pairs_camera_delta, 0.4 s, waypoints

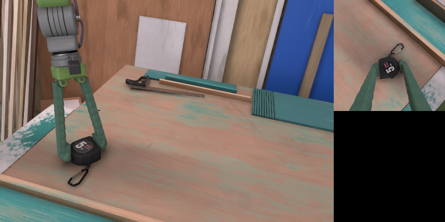R -220 95 754, 8 95 31, -80 25 -54, 73. Camera 518, 9 -85 -51

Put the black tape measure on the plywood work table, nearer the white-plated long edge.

position x=+0 y=+0 z=+0 rotation rx=+0.0 ry=+0.1 rz=-0.1 grip=+23
